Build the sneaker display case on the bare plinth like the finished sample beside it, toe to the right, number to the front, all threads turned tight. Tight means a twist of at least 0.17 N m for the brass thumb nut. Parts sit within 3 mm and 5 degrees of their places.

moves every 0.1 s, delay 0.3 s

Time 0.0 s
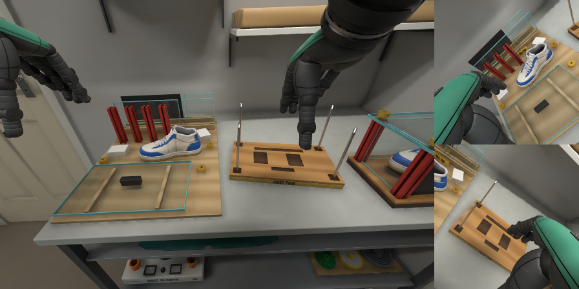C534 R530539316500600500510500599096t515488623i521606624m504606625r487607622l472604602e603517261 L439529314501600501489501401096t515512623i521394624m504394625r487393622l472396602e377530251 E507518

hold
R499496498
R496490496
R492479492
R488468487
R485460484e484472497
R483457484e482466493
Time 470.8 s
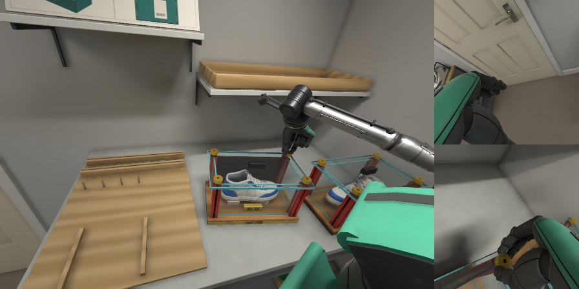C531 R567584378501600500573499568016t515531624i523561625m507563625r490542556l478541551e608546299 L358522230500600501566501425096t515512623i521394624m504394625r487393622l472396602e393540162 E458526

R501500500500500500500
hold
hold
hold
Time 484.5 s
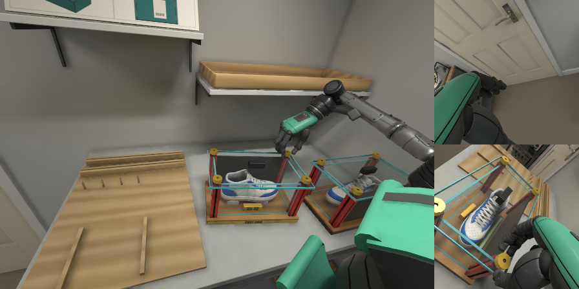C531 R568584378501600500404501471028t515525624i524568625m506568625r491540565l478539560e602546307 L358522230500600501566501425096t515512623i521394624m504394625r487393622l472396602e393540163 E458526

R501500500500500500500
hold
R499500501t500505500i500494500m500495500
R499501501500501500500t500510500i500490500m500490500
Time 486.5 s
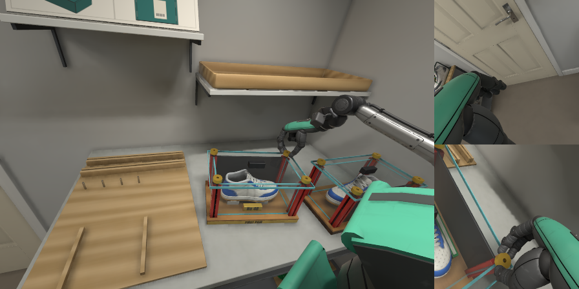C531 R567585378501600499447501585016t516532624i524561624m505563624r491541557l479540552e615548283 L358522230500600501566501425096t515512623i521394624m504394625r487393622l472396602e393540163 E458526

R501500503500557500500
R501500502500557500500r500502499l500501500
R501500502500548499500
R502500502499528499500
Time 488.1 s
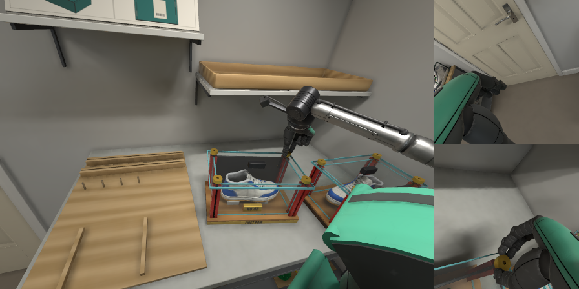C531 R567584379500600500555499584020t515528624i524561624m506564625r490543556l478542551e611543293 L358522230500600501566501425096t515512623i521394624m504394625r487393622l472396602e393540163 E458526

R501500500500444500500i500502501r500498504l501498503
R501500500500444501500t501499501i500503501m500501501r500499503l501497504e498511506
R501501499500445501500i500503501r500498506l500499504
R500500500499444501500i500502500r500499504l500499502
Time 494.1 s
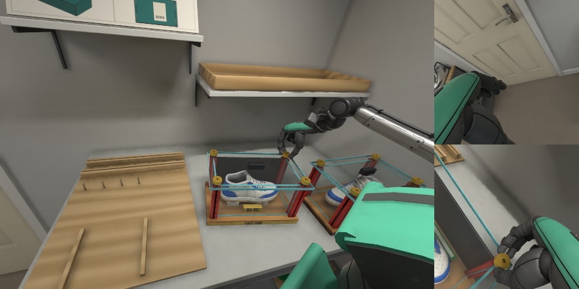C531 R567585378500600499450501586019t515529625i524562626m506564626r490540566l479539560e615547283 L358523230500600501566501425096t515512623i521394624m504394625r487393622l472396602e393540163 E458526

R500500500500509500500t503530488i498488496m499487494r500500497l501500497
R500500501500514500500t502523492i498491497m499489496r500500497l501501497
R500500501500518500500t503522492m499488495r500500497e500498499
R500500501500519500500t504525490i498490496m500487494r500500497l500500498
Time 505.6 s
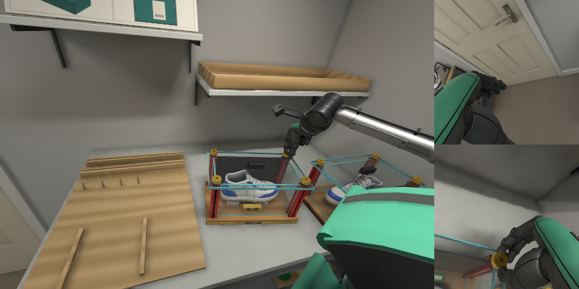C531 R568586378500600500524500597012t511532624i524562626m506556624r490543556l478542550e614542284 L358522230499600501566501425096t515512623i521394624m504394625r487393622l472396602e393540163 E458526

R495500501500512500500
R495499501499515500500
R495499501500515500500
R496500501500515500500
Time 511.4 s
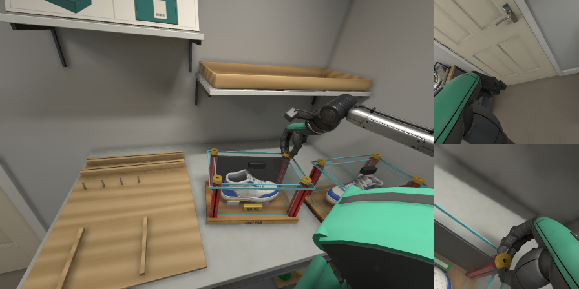C531 R567585377500600499490501599015t509532623i524560624m507562625r490541557l479541551e615540281 L358522230500600501566501425096t515512623i521394624m504394625r487393622l472396602e393540163 E458526

R500499501500505499500
R499499500500505500500t515529488
R499500500500505500500m500490495
R499499500500506500500
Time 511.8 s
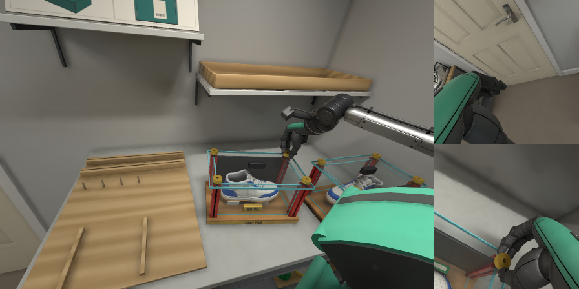C531 R568585378500600499498501600014t509532623i524560624m506562624r490543556l478542551e615541282 L358522230500600501566501425096t515512623i521394624m504394625r487393622l472396602e393540163 E458526

R499499501500506500500t516528488i496487495m500490496
R498499501500505500500
R498499501500505500500
R499499501500506500500t517529488
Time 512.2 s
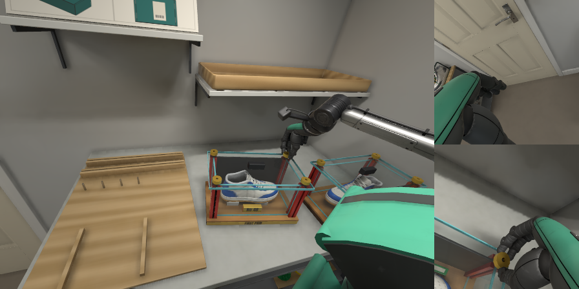C531 R568586378500600500504500600014t510532623i525561624m506560624r490543556l478542551e615541282 L358523230500600501566501425096t515512623i521394624m504394625r487393622l472396602e393540163 E458526

R499500501500506500500
R499500501500506500500t518529487m499490495
R500500501499505500500t511529487
R500500501499505500500
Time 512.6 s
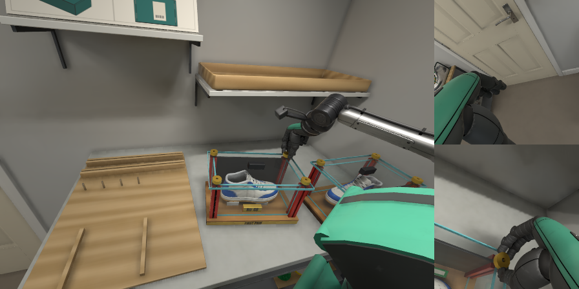C531 R567586378500600500511500599015t510532623i524562625m507561625r490543556l478542551e614541283 L358522230500600501566501425096t515512623i521394624m504394625r487393622l472396602e393540163 E458526

R500500501500506500500t507530487i497486495m499488495
R500499501500506500500
R501500501500506500500t507531486m500488495
R501500501500506500500
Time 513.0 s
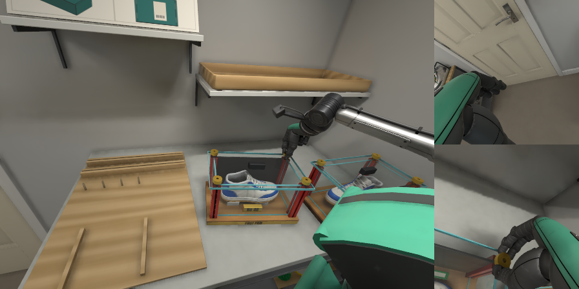C531 R567586378500600499517501599015t519531624i523561624m506561624r490543556l478542551e614541284 L358523230500600501566501425096t515512623i521394624m504394625r487393622l472396602e393540163 E458526

R501500501500506499500
R502500501499506499500
R502500501499506500500
R502500501500506500500
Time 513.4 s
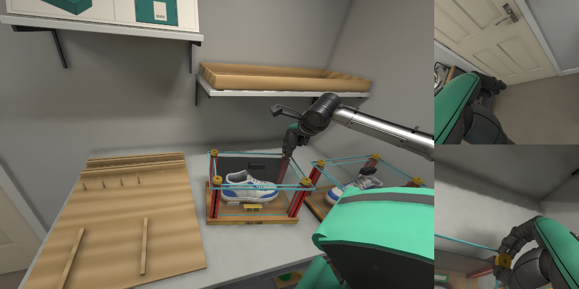C531 R567586378500600500524500597015t517531624i523561625m506562625r490543556l478542551e614541285 L358523230500600501566501425096t515512623i521394624m504394625r487393622l472396602e393540163 E458526

R500500500500500500500
hold
Rt508530487
Rt498523490m500485493
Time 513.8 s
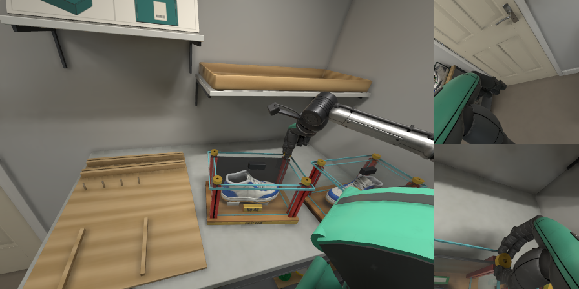C531 R567586378500600500530500595016t516531624i523561625m506562625r490543556l478542551e613540287 L358523230500600501566501425096t515512623i521394624m504394625r487393622l472396602e393540163 E458526

R502500499t495522491
Rt494522490
R502497499
R502492499t493523490i499488495
R502488499
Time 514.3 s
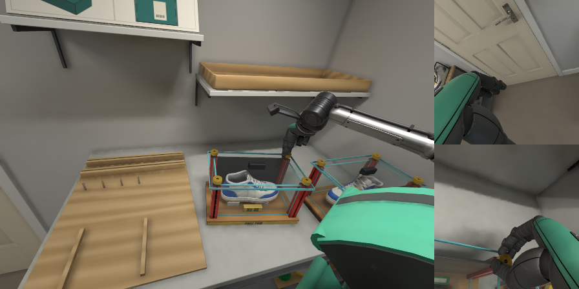C531 R567586378500600500528500596010t525536623i522560624m506562625r490543556l478542551e613540286 L358523230500600501566501425096t515512623i521394624m504394625r487393622l472396602e393540163 E458526

R502484499t491523490
R502483499
Rt496522490i499493498m499485493
Rt501513494m499496499
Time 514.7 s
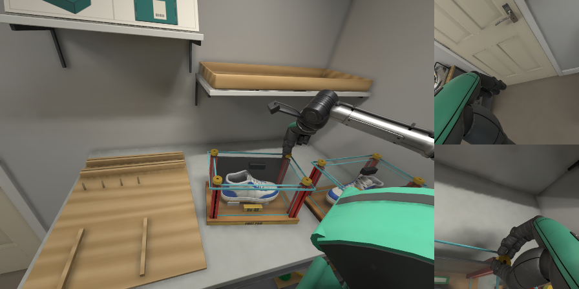C531 R567584377500600499529501596007t524538622i523557623m506562625r490543556l478542551e613540286 L358522230500600501566501425096t515512623i521394624m504394625r487393622l472396602e393540162 E458526

Rt498488505i501507503m500508505r500498505l501499504
Rt498488505i501504502m500508505r500497510l501497509
Rt499499501i500500501m500502502r500498508l501498507
Rt499495502i500499501m500502502r500500502l500499502
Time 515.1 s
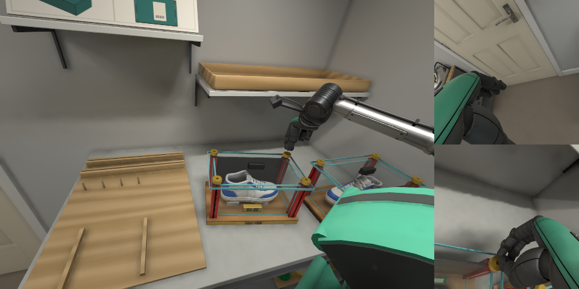C531 R567581378500600500529500596000t517547619i523555623m506551621r490543556l478542551e613540287 L358523230500600501566501425096t515512623i521394624m504394625r487393622l472396602e393540163 E458526

Rt500492501i500504500m500506500r500500502l500500502
R501499500t499484502i500511501m500513501
R501499500500494500500t500486501i500512500m500513500r500500502l500500502
R500499500500479500500t500491500r500500501
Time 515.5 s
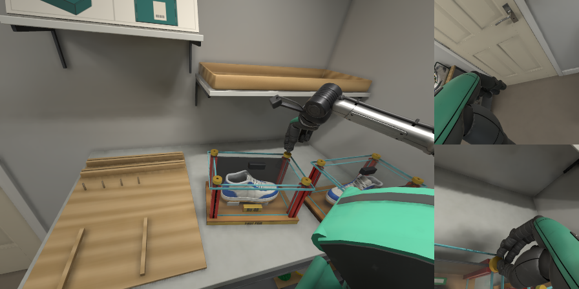C531 R567581378500600500529500596003t515539623i523558625m506557625r490541563l479539557e613540287 L358523230500600501566501425096t515512623i521394624m504394625r487393622l472396602e393540163 E458526

R500499500500465500500
R501499500500458500500e505508485
R500499500500457500500
R500500500500457501500
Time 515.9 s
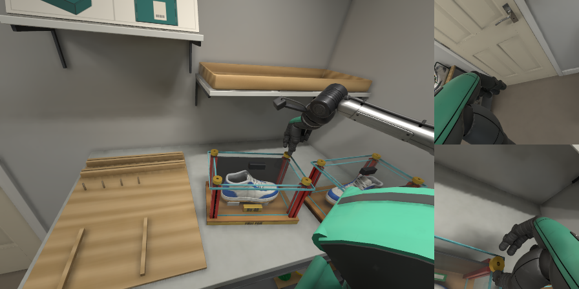C531 R567581378500600499511501599032t515524625i523570625m506570625r490540566l479539559e614540285 L358523230500600501566501425096t515512623i521394624m504394625r487393622l472396602e393540162 E458526

R500500500500457501500
R500500500500457500500e496511514
R499499500500456500500
R500500500500456500500
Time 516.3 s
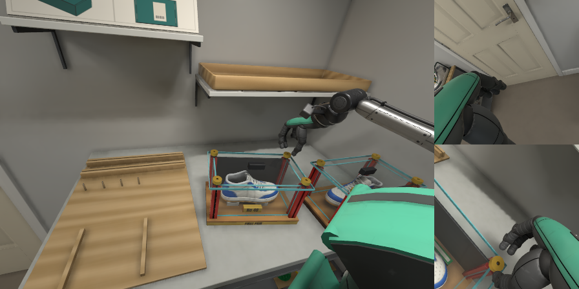C531 R567581378500600499454501589033t515523624i523570625m506571625r490540566l479539559e615543282 L358523230500600501566501425096t515512623i521394624m504394625r487393622l472396602e393540163 E458526

R500499500500463500500
R500500500500478500500
hold
hold
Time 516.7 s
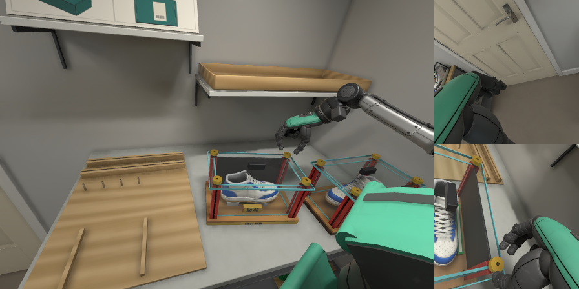C531 R567581378501600499412501548033t515523624i523570625m506571625r490540566l479539559e612546289 L358523230500600501566501425096t515512623i521394624m504394625r487393622l472396602e393540162 E458526

hold
R501504499t500502500i500498500m500498500
R501509499501500501500t500504500
R501512499t501509498i500496499m500497499r500500498l500500498
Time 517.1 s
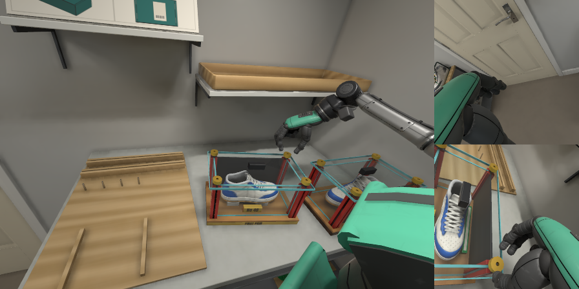C531 R567581378501600499407501537033t515523624i523570625m506571625r490540566l479539559e611546293 L358523230500600501566501425096t515512623i521394624m504394625r487393622l472396602e393540163 E458526

R500511499t500501500i501500500m500499500r500500501l501500500
Rt500498500i500501500r500500501
R500502500t499496501r500500501l500500501
hold
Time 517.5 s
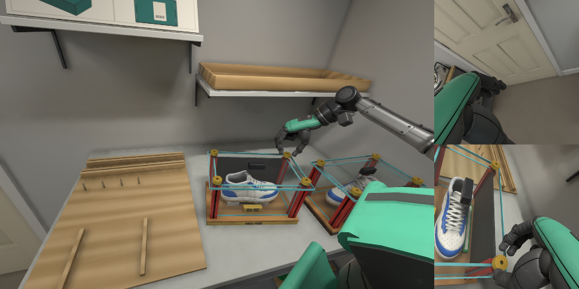C531 R567584377500600500407500537025t515528624i523567625m506569625r490540565l478539559e611547292 L358523230500600501566501425096t515512623i521394624m504394625r487393622l472396602e393540162 E458526

Rt500499500
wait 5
R500500499500501500500t500505500i500495500m500495500
Rt500511500i500489500m500489500
R501500500500501500500t500504499i500498499m500498499
R500499500500501500500t501513496i499495498m500495497r500500498l501501498
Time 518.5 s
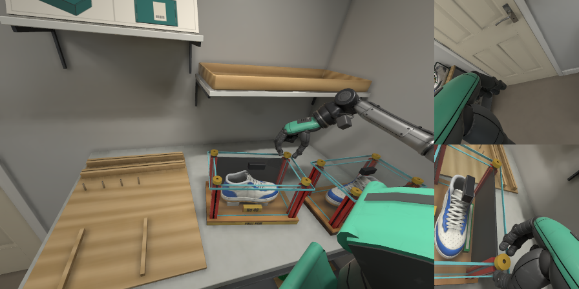C531 R567585377500600500407500537029t515525624i523569625m506569625r490540566l478539559e611547291 L358523230500600501566501425096t515512623i521394624m504394625r487393622l472396602e393540162 E458526

R500500500500502500500t503524490i498492496m500490494r500500497
R500499500500503500500t503526490i499489496m500488495l501501497
R499499500500507500500t502520493i499491497m500490496r500500497
R499499501500512500500t500517494i499492498m499491497r500500497l500500498e503502492
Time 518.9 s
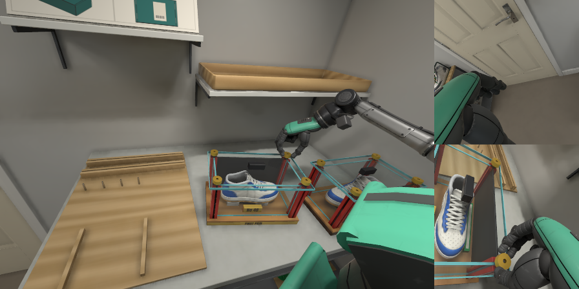C531 R567585377500600500408500539019t515530624i523563624m506564624r490540565l479539558e612547291 L358523230500600501566501425096t515512623i521394624m504394625r487393622l472396602e393540162 E458526

R500499500500517500500t500518494l500500498
R500499501500519500500i499494498r500500497l500500498
R500499501500518500500t502521492i499492497m500489495l500501498
R500499501500516500500t503519493i499493498m500490496r500501497l500501498
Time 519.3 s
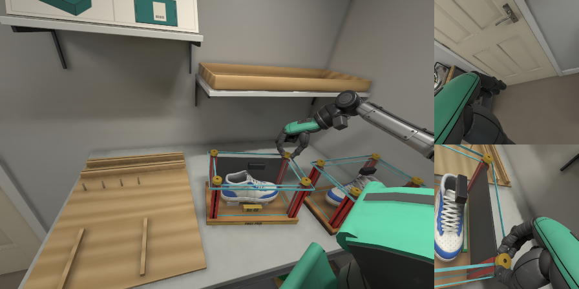C531 R567586377500600499413500549016t516532623i523562624m506563624r490540562l479540556e612547289 L358523230500600501566501425096t515512623i521394624m504394625r487393622l472396602e393540163 E458526

R501499502501515500500t505523492i499493498m500488495r500501497l500501498
R501499502500515500500t506526490i498492497m499486494l500501498
R501499501500516500500t507527489i498492497r500501498l500501498
R501499502500515500500t507529488i498489497m499483493
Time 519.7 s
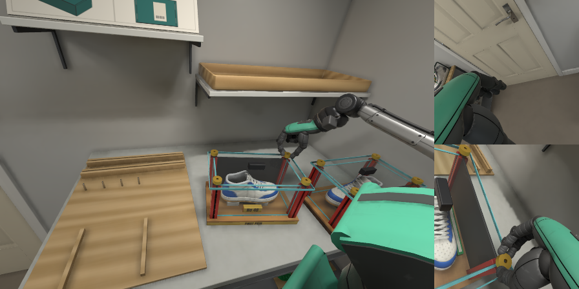C531 R567586377500600499427500568016t512532623i524560624m506564625r490541559l479541553e614546285 L358523230500600501566501425096t515512623i521394624m504394625r487393622l472396602e393540163 E458526

R502499502501512500500t508529488r499501499
R502499502500508500500
R503499502500506500500t510530488i498492497m498482492r499501499
R503500502500506499500e500502499
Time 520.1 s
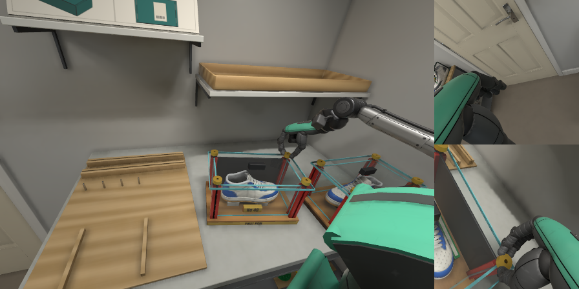C531 R567586377499600499442500581015t511532623i523558624m507564625r490542556l478542551e615544282 L358523230500600501566501425096t515512623i521394624m504394625r487393622l472396602e393540163 E458526

R503500502500506499500
R503500502500506500500t512530487r500501500
R503500502500506500500
R502500502500506500500
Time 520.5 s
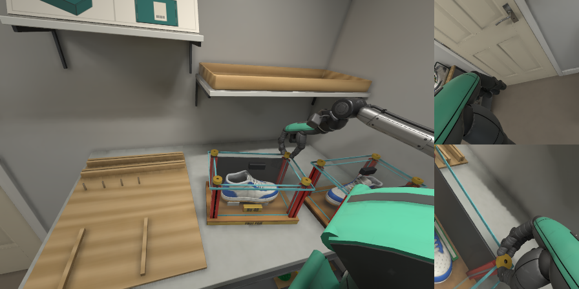C531 R567585377500600500448500586014t511532623i524558624m506565625r489542556l478542551e615543281 L358523230500600501566501425096t515512623i521394624m504394625r487393622l472396602e393540163 E458526

R502499501500506499500t512529488i498490496
R502499501500506499500
R502500502500506500500
R502500502500506500500
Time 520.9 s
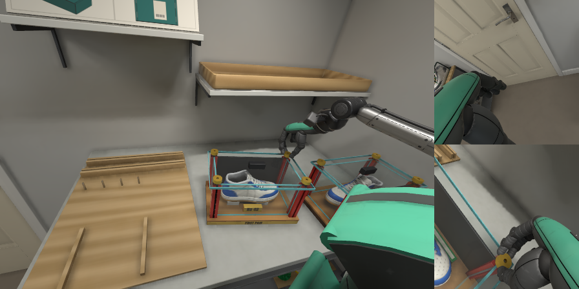C531 R567585377499600499454500589014t511533623i524559624m506564625r490543556l478542551e615543280 L358522230500600501566501425096t515512623i521394624m504394625r487393622l472396602e393540163 E458526

R502500501500510500500t513528488m500484493
R502500501500513500500
R500500501500498500500
Rt515528488
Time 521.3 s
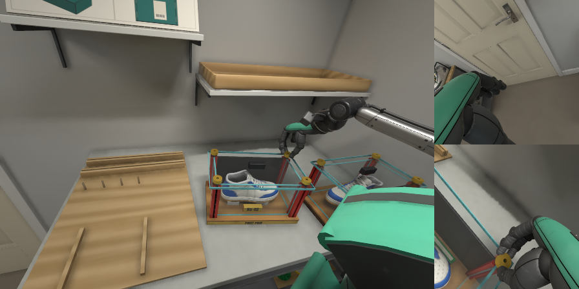C531 R567585377499600500461500592014t511533623i525559624m506564625r490543556l478542551e615542280 L358522230500600501566501425096t515512623i521394624m504394625r487393622l472396602e393540163 E458526

hold
hold
hold
Rt511523492i497492497m499486494
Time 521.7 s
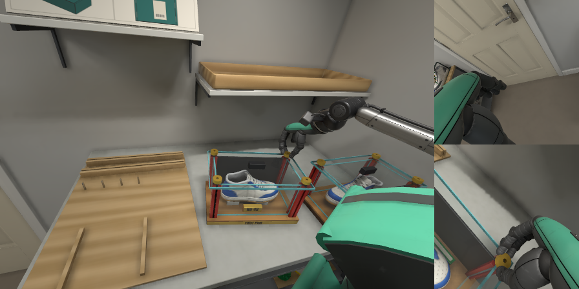C531 R567585377499600500461500592014t513532624i525559624m507564625r490543556l478542551e615541280 L358522230500600501566501425096t515512623i521394624m504394625r487393622l472396602e393540163 E458526

Rt505509498i499497499m499495498
Rt500499500i500501500m500501500
hold
Rt501499500i500502500m501502500
Rt501499500i500503500m500502500
Rt502495500i500506500m500505500r500499501l500500501
Rt503490500i500512501m500508500r500498504l501498503
Ri499510501m500506500r500499503l501497504
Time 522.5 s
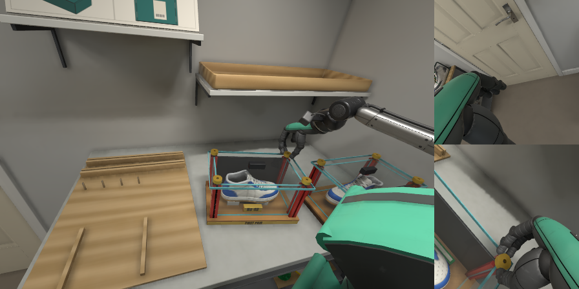C531 R567585377499600500461500592020t512529624i525561624m507566625r490543556l478542551e615541280 L358522230500600501566501425096t515512623i521394624m504394625r487393622l472396602e393540163 E458526

Rt501495500r500499506l500499503
Rl500499502
Rt500501500i499500500r500500503l500500502
Rr500500502
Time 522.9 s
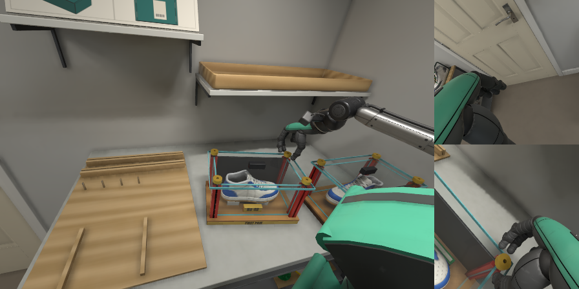C531 R567585377500600500461500592038t515520624i525572625m507573626r490541559l478540554e615541280 L358522230500600501566501425096t515512623i521394624m504394625r487393622l472396602e393540163 E458526

R500499500r500500502l501500502
Rr500500502
Rr500500502l500500502
R500498500l500500502
R500493500r500499501
R499486499
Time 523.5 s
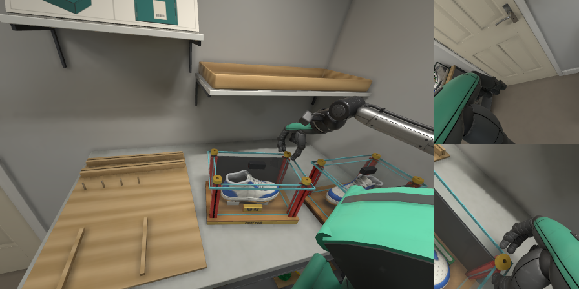C531 R567585377500600500461500592037t515521624i524573625m507573626r490541565l479540557e615541280 L358522230500600501566501425096t515512623i521394624m504394625r487393622l472396602e393540163 E458526

R491482498
R480481497500498500500
R465483494500495500500e496502515
R454485492500493500500
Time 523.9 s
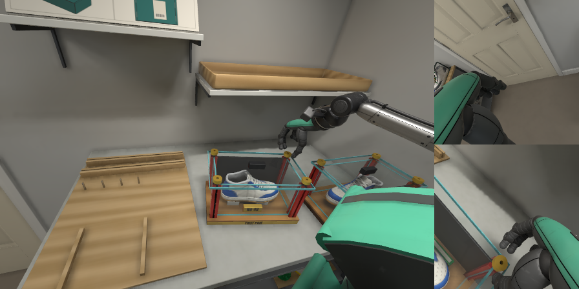C531 R567581377499600500461500592037t515521624i524573625m507573626r490540566l478539559e615541280 L358522230500600501566501425096t515512623i521394624m504394625r487393622l472396602e393540163 E458526

R447492491500489500500
R446501492499486499500
R446506495499484500500
R446505498500484500500
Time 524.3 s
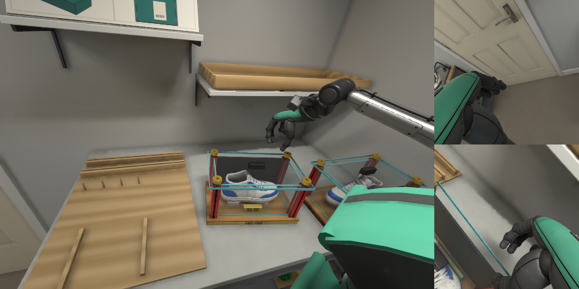C531 R552575374500600500455500589037t515521624i524573625m507573626r490540566l478539559e614542285 L358522230500600501566501425096t515512623i521394624m504394625r487393622l472396602e393540163 E458526

R445501500500485500500
R445497500500487500500
R447494500500489501500
R451493500500491501500
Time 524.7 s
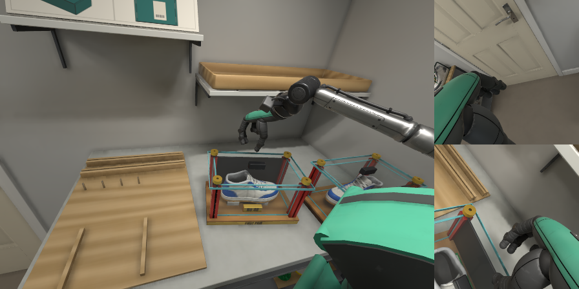C531 R530577373501600499437501578037t515521624i524573625m507573626r490540566l478539559e609541297 L358522230500600501566501425096t515512623i521394624m504394625r487393622l472396602e393540163 E458526

R462494501500494500500
R474498500500497500500
R488499500
R496500500
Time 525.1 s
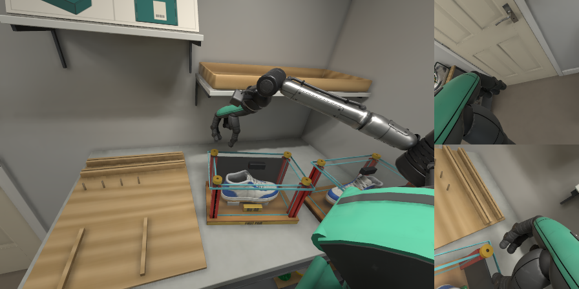C531 R510575373501600499426501567037t515521624i524573625m507573626r490540566l478539559e599542311 L358522230500600501566501425096t515512623i521394624m504394625r487393622l472396602e393540163 E458526

R500499500
hold
R500500500500499500500
hold
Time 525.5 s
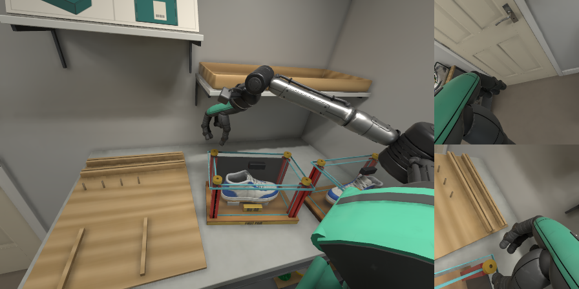C531 R505575373501600499425501566037t515521624i524573625m507573626r490540566l478539559e595543316 L358522230500600501566501425096t515512623i521394624m504394625r487393622l472396602e393540163 E458526

hold
hold
R501506499i500499500m500499500
R500513499t501505499i500497499m499497499r500500499
R500520499501500500500t500501500i500498500m500498500r500500501
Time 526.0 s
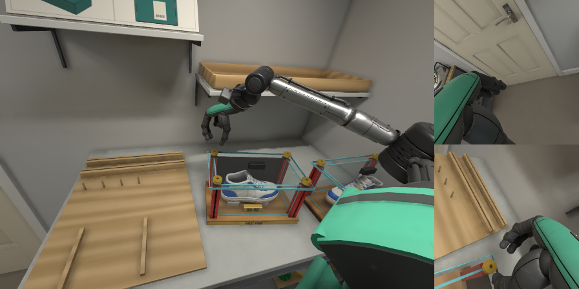C531 R505575373501600499425501566037t515521624i524573625m507573626r490540566l478539559e595543316 L358522230500600501566501425096t515512623i521394624m504394625r487393622l472396602e393540163 E458526

R500522499t500504500i500498500m500498499r500501500
R501520499t500508499i499496500m500496499r500501498l501500498
R500514500t500500501i500499500m500499500r500500499l501500500
R500507500i500501500m500501501r500499501
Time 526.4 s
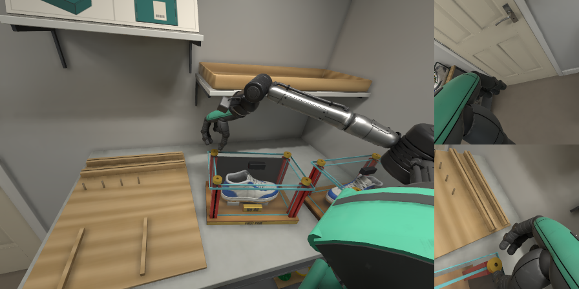C531 R505580372501600499424501566033t515523624i524571625m506571625r490540566l478539559e596543315 L358522230500600501566501425096t515512623i521394624m504394625r487393622l472396602e393540163 E458526

Rt500495501
Rr500500501
hold
hold
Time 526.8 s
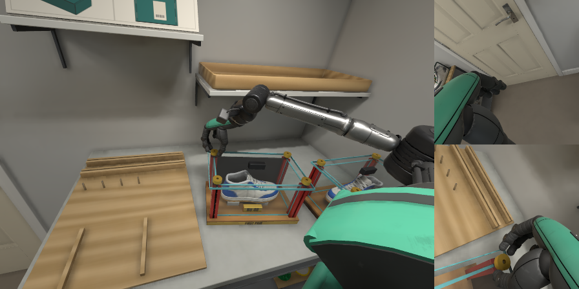C531 R505585372501600500425501566031t515524625i523570625m506570625r490540566l479539559e596543314 L358522230500600501566501425096t515512623i521394624m504394625r487393622l472396602e393540163 E458526

R500500500500501500500t500507500i500495500m500494500
Rt500512500i500489500m500488500
R500500499500501500500t500512500i500489500m500488500
R500500499500501500500t500504499i500499500m500498499
R500500500500502500500t501513495i499498498m499496496r500500498l500500499
R500500500500503500500t503524490i498493496m499490493r500500497l500500497
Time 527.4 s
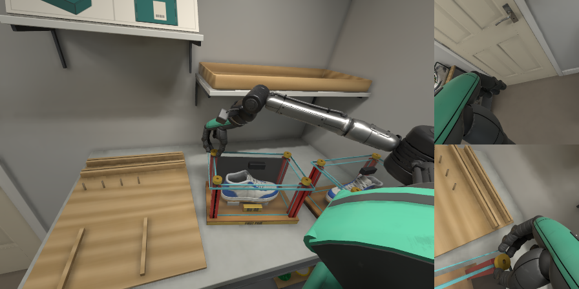C531 R505585372501600500425501566020t515529625i524564625m507564626r490540566l479539559e596543314 L358522230500600501566501425096t515512623i521394624m504394625r487393622l472396602e393540163 E458526

R500499500500507500500t503528488i498489495m499487493
R500499501500512501500t503527488r500500497
R500498501501517501500t503525491i499489497m500486495r500500497l501501498
R500498501501519500500t504527489m500485494l501501498
